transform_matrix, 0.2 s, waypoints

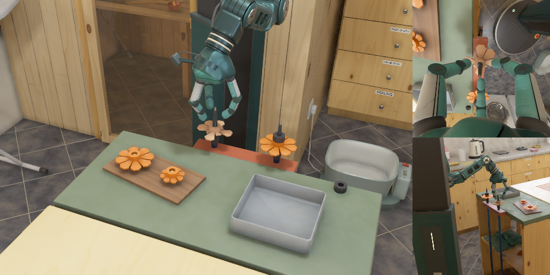R 238 -342 982, 0 0 -100, -8 100 0, 45, tips 0 -31 152, 27 15 152, -27 15 152. Base. Camera 1005 -944 1576, -66 50 -57, 60 80 1
matrix: -0.996 -0.084 -0.002 0.238 -0.084 0.996 -0.002 -0.342 0.002 -0.002 -1.000 0.982; gripper: 0.045; thumb: 0.000 -0.031 0.152; index: 0.027 0.015 0.152; middle: -0.027 0.015 0.152
base: 0.000 0.000 0.000

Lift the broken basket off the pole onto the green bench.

matrix: -0.996 -0.084 -0.002 0.245 -0.084 0.996 -0.002 -0.342 0.002 -0.002 -1.000 0.955; index: 0.027 0.016 0.152; middle: -0.026 0.016 0.152
base: 0.000 0.000 -0.001
